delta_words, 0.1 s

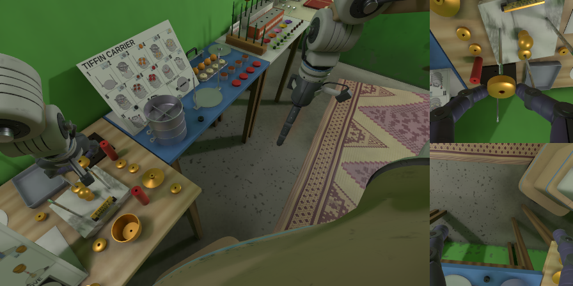R 205 394 356, 0 100 -1, -53 -1 -85, 126, tips 0 -74 146, 0 74 147. L -336 418 248, -35 88 31, -66 0 -75, 31, tips 0 24 146, 0 -23 146. Base. Camera 623, 0 81 59, 100 0 0

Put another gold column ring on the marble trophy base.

R tipaway 0i500500500 L left 1 down 8 away 1 close 15t500491498i500512497 B500500500
